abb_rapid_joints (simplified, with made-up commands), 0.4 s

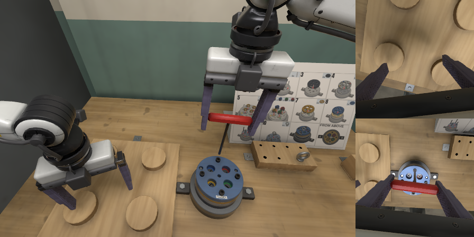R joints 104 30 -82 101 -75 102 -99, 423 -102 229, 0 0 -100, -13 -99 0, 95. L joints 99 56 -106 133 -92 81 -81, 326 203 71, 0 0 -100, 38 -92 0, 128. Torso joints 386. Base. Camera 153 3 502, 73 3 -68, 3 -100 0
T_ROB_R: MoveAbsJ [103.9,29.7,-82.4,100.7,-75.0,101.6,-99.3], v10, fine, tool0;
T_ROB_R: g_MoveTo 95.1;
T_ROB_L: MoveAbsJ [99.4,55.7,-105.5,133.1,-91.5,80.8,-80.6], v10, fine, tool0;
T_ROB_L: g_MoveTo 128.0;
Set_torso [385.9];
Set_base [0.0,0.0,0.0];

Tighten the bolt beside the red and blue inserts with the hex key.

T_ROB_R: MoveAbsJ [105.7,29.6,-84.7,100.2,-73.9,100.1,-103.6], v30, fine, tool0;
T_ROB_R: g_MoveTo 85.4;
T_ROB_L: MoveAbsJ [99.4,55.7,-105.5,133.2,-91.5,80.8,-80.7], v10, fine, tool0;
Set_base [-0.1,0.0,0.0];
